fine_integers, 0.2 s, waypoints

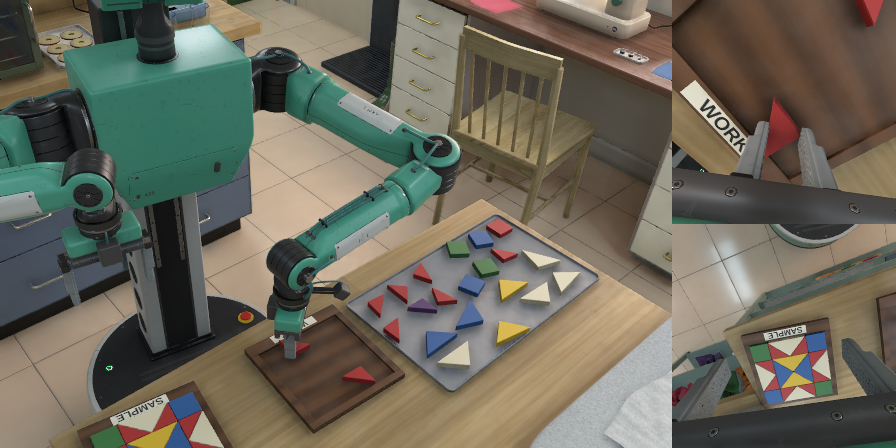R 443 -234 1041, 0 0 -100, 0 100 0, 110. L 514 57 813, 0 0 -100, 79 -61 0, 30. Base. Camera 1350 -375 1853, -67 41 -62, 50 86 4
44311,-23447,104142,-4,-31394,-11,11000,51432,5743,81261,28164,13885,-22,2990,0,0,0

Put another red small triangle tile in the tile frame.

44319,-23458,104134,-3,-31393,0,11000,51378,5695,80881,28166,13885,-26,2398,1,3,-1
